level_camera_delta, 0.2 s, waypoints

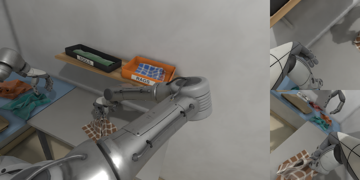R -109 609 593, -4 100 1, -93 -4 37, 0, tips 17 41 135, 24 54 136, 8 53 136, -11 52 132. L -435 540 678, -2 100 -6, -54 -6 -84, 42, tips 14 -22 134, 25 -80 135, 7 -80 135, -12 -80 131. Base. Camera 752, 7 57 82, 99 -13 0

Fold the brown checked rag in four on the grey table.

R500500500500500500500t502521492i497487494m498492496r500500500 L500500500500500500501t500501500i500500500m500501500r500500500 B500500500
